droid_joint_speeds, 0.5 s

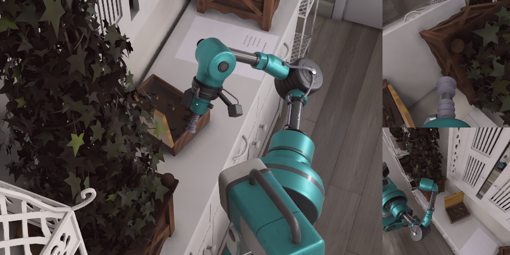R joints -5 90 65 117 -54 95 -127, 287 -263 356, 19 49 -85, 21 83 52, 40. Torso joints 408. Camera 29 571 1539, 18 -57 -80, -96 -29 -1

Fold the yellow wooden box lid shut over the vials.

[-0.21, -0.52, -0.18, -0.49, 0.01, -0.23, -0.64, 0.00, -0.001]
